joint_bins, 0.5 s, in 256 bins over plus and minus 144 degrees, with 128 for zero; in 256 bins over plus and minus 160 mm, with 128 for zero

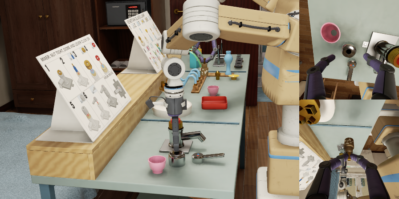R joints 128 52 -118 123 -43 29 -7, 339 -163 242, 0 58 -82, -100 1 0, 1, tips 0 -9 145, 0 9 146. L joints 109 33 -123 107 -64 8 -97, 380 265 78, 0 0 -100, 19 -98 0, 73, tips 0 45 146, 0 -45 146. Torso joints 538. Base. Camera 150 1428 589, 24 -92 -30, -97 -24 -5

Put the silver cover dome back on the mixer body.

128 128 128 128 128 128 128 0 128 128 128 128 128 128 127 128 128 128 128 127 127 150 128 128 128 128 128 128 128 128 128 128
